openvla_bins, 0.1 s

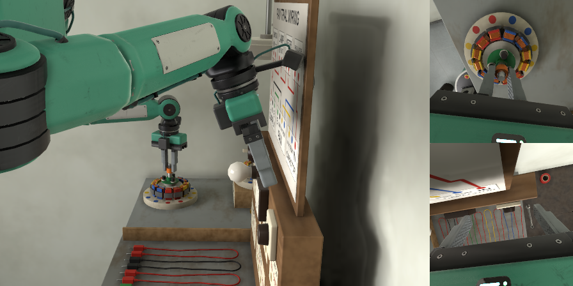R 77 32 722, 34 90 27, -1 30 -96, 110. L -152 83 1556, -1 96 29, 91 13 -39, 22. Base. Camera 653, 1 -96 -30

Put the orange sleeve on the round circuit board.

128 128 128 128 128 128 255 128 131 129 128 128 128 25 128 128 128
